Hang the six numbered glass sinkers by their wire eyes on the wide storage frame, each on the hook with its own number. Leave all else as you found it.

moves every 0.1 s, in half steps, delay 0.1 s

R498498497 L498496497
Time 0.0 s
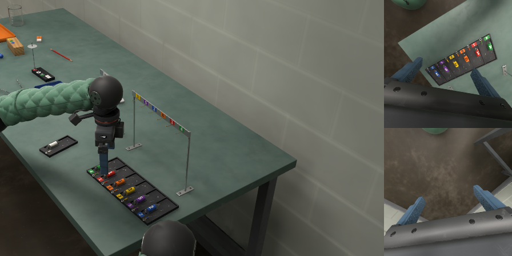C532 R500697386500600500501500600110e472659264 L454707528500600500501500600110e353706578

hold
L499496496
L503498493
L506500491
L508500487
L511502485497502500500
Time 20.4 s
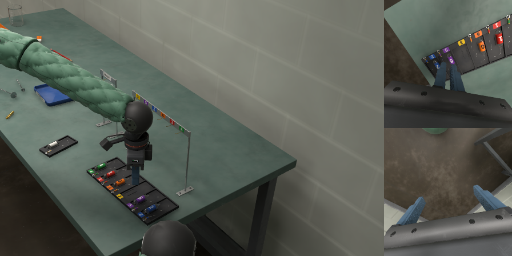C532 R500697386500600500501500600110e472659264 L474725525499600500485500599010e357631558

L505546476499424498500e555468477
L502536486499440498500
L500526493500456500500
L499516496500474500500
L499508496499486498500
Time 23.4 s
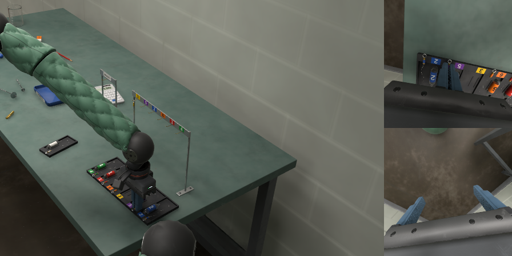C532 R500697386500600500501500600110e472659264 L476744521500600500431500573003e371624552

hold
L498490497499500498507
L497486500
L497476502e505496496
L496468505e503492493
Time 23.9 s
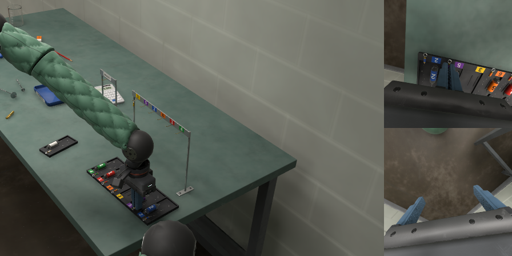C532 R500697386500600500501500600110e472659264 L476743521500600500431501573003e370624553

L496456508
L495448514
L493436515501500502500
L492430513
L491426511e480486490
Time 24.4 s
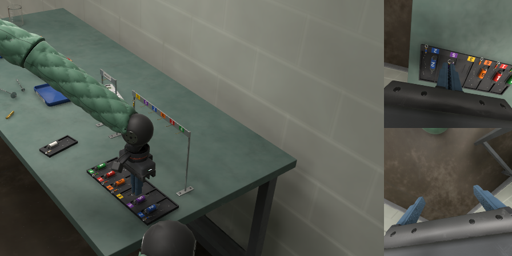C532 R500697386500600500501500600110e472659264 L475730524500600500431500573003e364621551

L490428510500502500500e480486490
L489428505500506500500
L490428503500514500500
L489434498500526500500
L490436497500538500500
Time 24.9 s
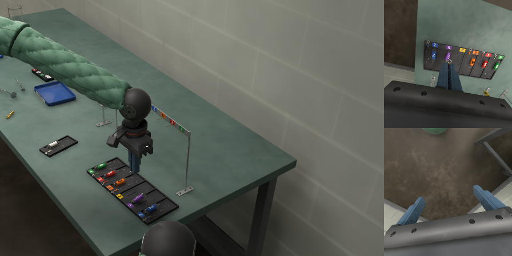C532 R500697386500600500501500600110e472659264 L473712526500600500437500578003e354618548

L490442500501550502500e495522516
L490446507500562503500e498532524
L490452520499576506500e505546534
L487460534498586511500e514552537
L487470547501592519500e529548533
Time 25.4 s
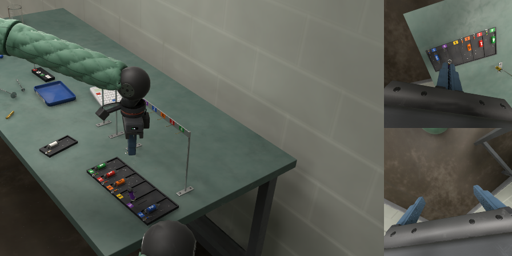C532 R500697386500600500501500600110e472659264 L471699529497600500488500599003e348625554

L486476555506594523500e538536525
L485482565513596528500e541518512
L484486576521598532500e538506505
L483492582529596533500e529494499
L483494586537596530500e510486493
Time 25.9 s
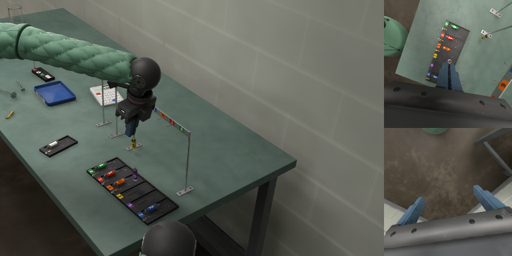C532 R500697386500600500501500600110e472659264 L467694547480596519568499573003e353633559

L485494588545598524500e484488492
L484492581549594516500e455494493
L490492571549592506500e431500493
L497494564550592501500e413506492
L502494553547586493500e403514489
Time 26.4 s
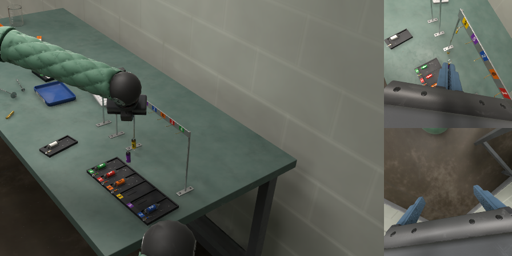C532 R500697386500600500501500600110e472659264 L465694568503576565600499495003e342632557

L506496545542580487500e396520486
L507496537537574483500e400528488
L508498529532566479500
L510498517525554480500
L510500507517540483500
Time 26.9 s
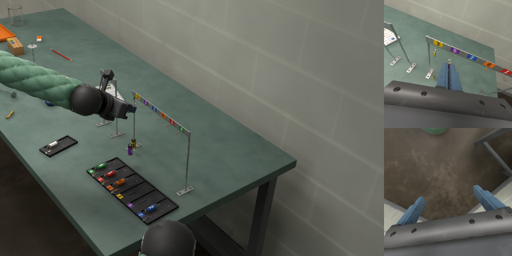C532 R500696386500600500501500600110e472659264 L467694579557547567576500435003e315637553

L507498503512526489500
L503498500507516493500
hold
hold
hold
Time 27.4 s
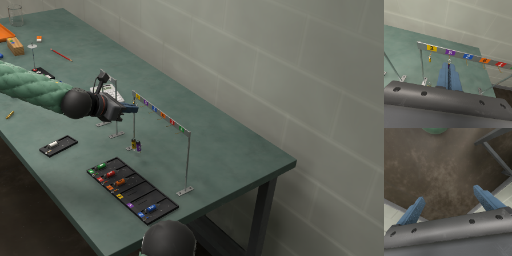C532 R500697386500600500501500600110e472659264 L469694581571538559564500423003e306643553

L500498500502502499500
L504502502
L506506505
L506508505
L506508505
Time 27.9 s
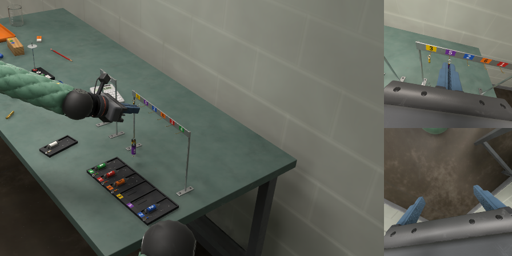C532 R500697386500600500501500600110e472659264 L470695582572537559563500422003e307644554

L505506504
L505504504
L505502504
L504500502
Le511514512
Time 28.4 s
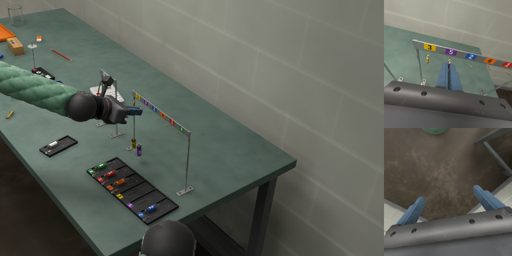C532 R500697386500600500501500600110e472659264 L472698583572537559563500422003e309646556

L499496498
hold
hold
hold
L499496498500500500510
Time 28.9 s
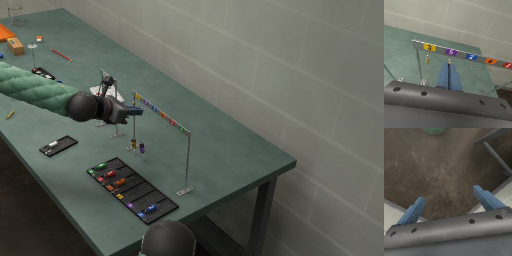C532 R500697386500600500501500600110e472659264 L472698583572537559563500422003e310647556

L499496498500500500507
hold
L496496498
hold
hold
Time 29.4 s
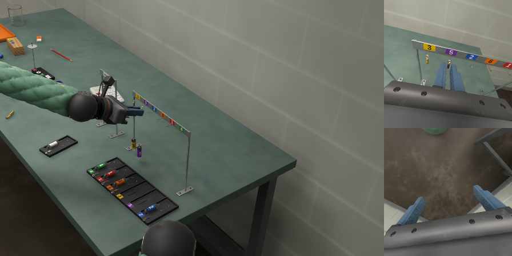C532 R500697386500600500501500600110e472659264 L472698583572537559563500422010e310647556

hold
L495496496
L491496491498500501500
L485496486495500506500
L479496481490498510500
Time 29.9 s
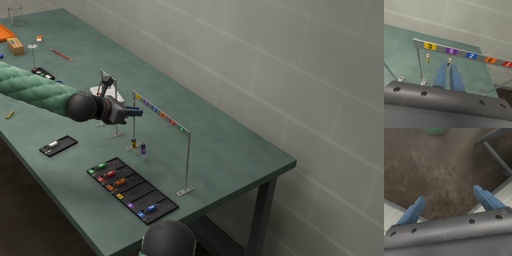C532 R500697386500600500501500600110e472659264 L471698583572538558563500422010e309647556

L474498474485490516500
L474500467479480522500
L475502466473466527500
L477504462466452527500e581442493
L481506460458434528500
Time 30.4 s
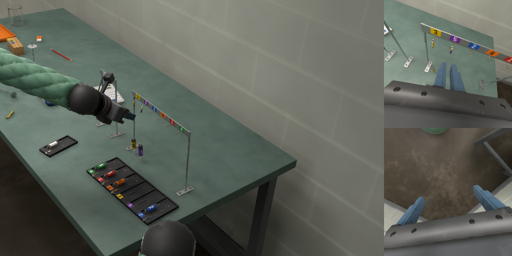C532 R500697386500600500501500600110e472659264 L465699575551561561577499436010e314631549

L484508457453420524500
L487510458450410516500
L486512456449402508500e603496519
L484516455447400499500e577510521
L486520453449400490500e549522524
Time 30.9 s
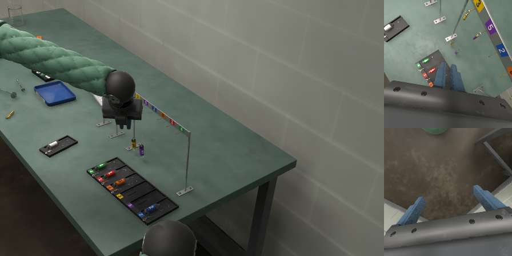C532 R500697386500600500501500600110e472659265 L462702565498590544600499508010e338623551

R496496498 L486528453455402483500e521528522
L486536453462400478500e500524517
L488544452472400476500e490512507
L490550453482400479500e493496497
L492556451491400484500e507478485
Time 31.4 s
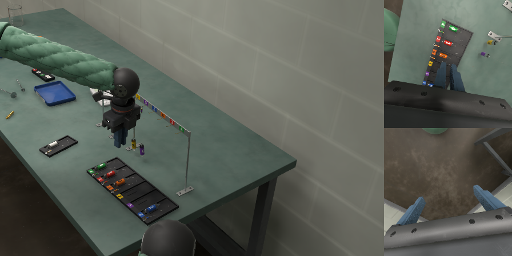C532 R500696386500600500501500600110e472659264 L459713552495600504555499584010e339627553

R499498496 L493556453496402488500e524464478
L494556457498402494500e540456473
L494554465499404498500e553454471
L496552474500412500500e555464477
L496546481499426498500e540500503
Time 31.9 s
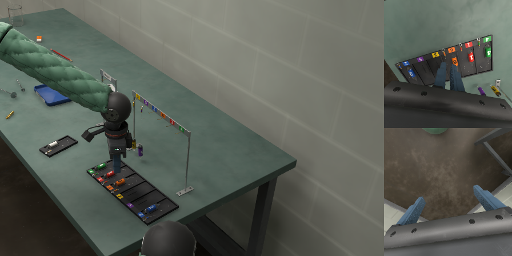C532 R500697386500600500501500600110e472659264 L458728542500600500470500595010e344616546

R497496500 L498536487499440498500e531512515
L498528494499456498500
L498516497502472499500
L498508497502484499500
hold
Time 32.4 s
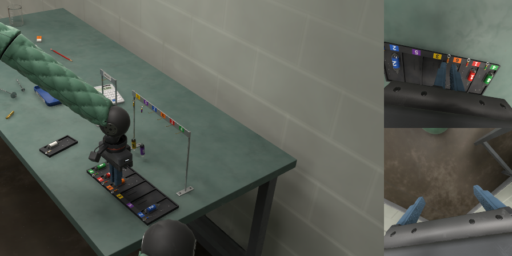C532 R500697386500600500501500600110e472659264 L458737540500600500432500574010e350614545

L499498498
hold
hold
hold
hold
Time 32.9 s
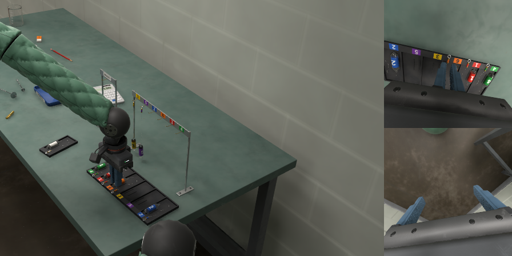C532 R500697386500600500501500600110e472659264 L458737540501600500432500573010e350613544

hold
hold
hold
L499502498
L499510498
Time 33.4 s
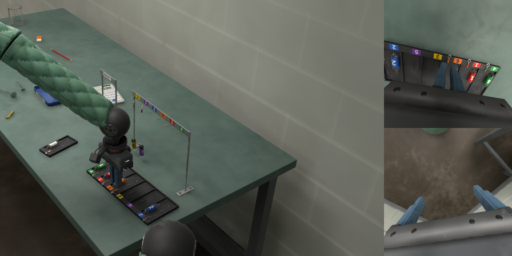C532 R500697386500600500501500600110e472659264 L458737540501600500432500573010e350613544

L497520500
L497524500
L496520498
L498514497
L498508497
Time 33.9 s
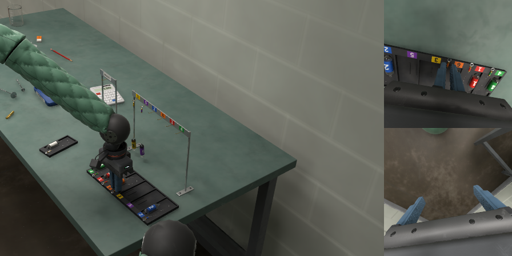C532 R500697386500600500501500600110e472659264 L458743540500600500432500573010e353615546

L499502498500500500500
hold
hold
L498496497500500500497
hold
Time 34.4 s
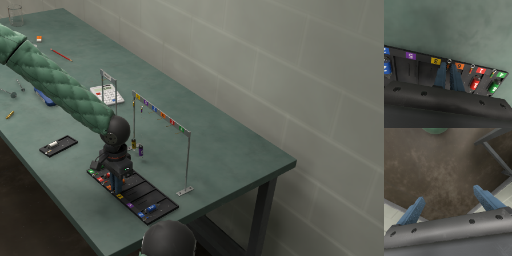C532 R500697386500600500501500600110e472659264 L458744540500600500432500573010e354616547

hold
L497496500500500500497
hold
hold
hold
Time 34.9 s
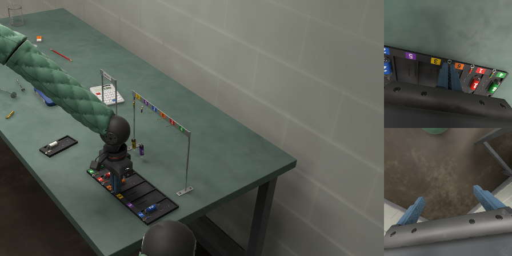C532 R500697386500600500501500600110e472659264 L458744540500600500432500573003e354616547

hold
L499492498500500500507
L499486498
L497478502
L496468505e499496496
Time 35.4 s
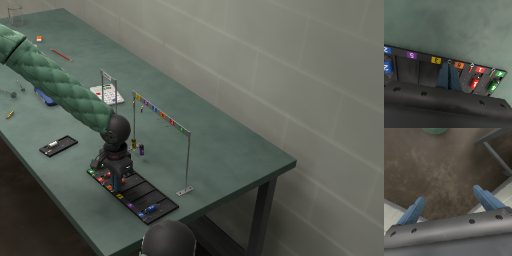C532 R500697386500600500501500600110e472659264 L458743540500600500432500573003e353616547

L495456511e495492494
L495446514
L495438514
L492432513e470512507
L491426511e462526515
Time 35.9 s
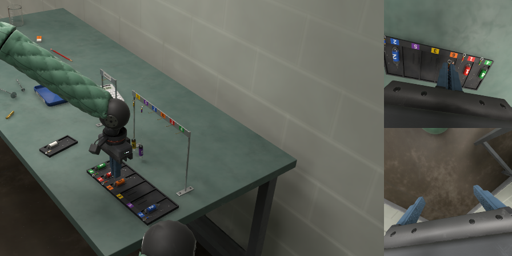C532 R500697386500600500501500600110e472659264 L457730543500600500432500573003e347613544

L490426510e468518511
L490428507500506500500e480504500
L491430501501514502500
L490434497501526502500
L491436494500538500500
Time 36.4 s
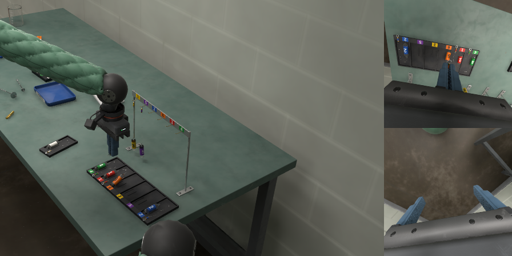C532 R500697386500600500501500600110e472659264 L455712545500600500437500578003e336615544

L493442497500552500500
L496446501500562503500e498536528
L504452505499576506500e516540535
L510460507498586511500e537528530
L518470511501592519500e560520528
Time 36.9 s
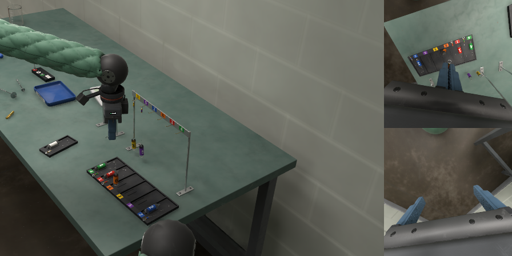C532 R500696386500600500501500600110e472659265 L455699546498600500488500599003e330622548

L523474515505596524500e576520529
L528482519511596529500e585516525
L532488521520596530500e591504513
L535492521528598532500e587488501
L538492522536596529500e573478489
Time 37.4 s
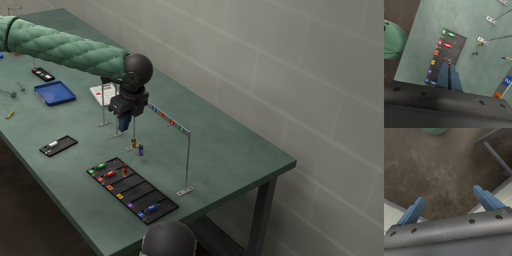C532 R500697386500600500501500600110e472659264 L463694551479596520569500573003e347626553

L538492522544594523500e551476485
L540494521548598515500e525482487
L538494519549596506500
L537496520550596498500
L536496519547592490500
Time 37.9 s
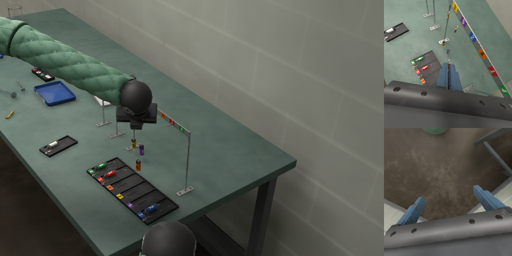C532 R500697386500600500501500600110e472659264 L474694557504575566600500494003e353621551

L532496517543584484500
L527496513536574481500
L521498509529564479500
L516498505520548480500e443562527
L511498505515536484500e458562528
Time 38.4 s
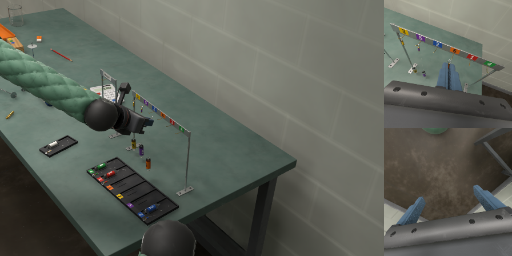C532 R500696386500600500501500600110e472659264 L482694562559546566574500433003e333629554

L507500503509524489500
L503498500505514494500
hold
L499496498502500499500
hold
